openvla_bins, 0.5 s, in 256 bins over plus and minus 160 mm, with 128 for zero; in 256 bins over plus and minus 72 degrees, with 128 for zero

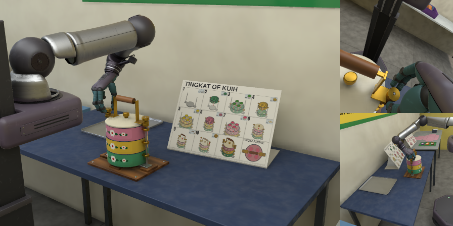R -236 -18 1581, 13 97 18, -70 22 -68, 29, tips 15 25 124, 24 69 126, 7 68 125, -10 40 61, -22 40 54. Base. Camera 659, -1 -95 -30

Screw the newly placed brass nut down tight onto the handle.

127 128 127 127 60 107 77 128 128 128 127 128 128 128 128 128 128 128 130 128 128 130 128 128 128
